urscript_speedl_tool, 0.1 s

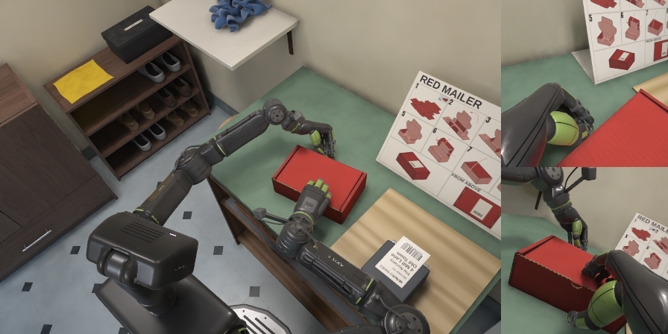R 5 953 581, 3 87 49, 52 -43 74, 65, tips 15 8 125, 21 86 125, 4 90 125, -12 88 121, -27 88 109. L 83 963 741, 27 78 -56, -85 -7 -52, 0, tips 15 -43 124, 21 -52 126, 4 -50 125, -13 -51 121, -28 -53 109. Base. Camera 1025, -14 79 60, 99 17 0

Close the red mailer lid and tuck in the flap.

speedl(in_tool([0.023, 0.046, -0.092, 0.00, 0.00, 0.00]), a=5) # right
rq_move(94) # right
set_thumb([0.000, 0.000, 0.000]) # right
set_index([0.000, 0.000, 0.000]) # right
set_middle([0.002, -0.016, 0.000]) # right
set_ring([0.000, 0.000, 0.000]) # right
set_little([0.000, 0.000, 0.000]) # right
speedl(in_tool([0.000, 0.000, 0.000, 0.00, 0.00, 0.00]), a=5) # left
rq_move(255) # left
set_thumb([0.000, 0.000, 0.000]) # left
set_index([0.000, 0.000, 0.000]) # left
set_middle([0.000, 0.000, 0.000]) # left
set_ring([0.000, 0.000, 0.000]) # left
set_little([0.000, 0.000, 0.000]) # left
set_base([0.000, 0.000, 0.00])
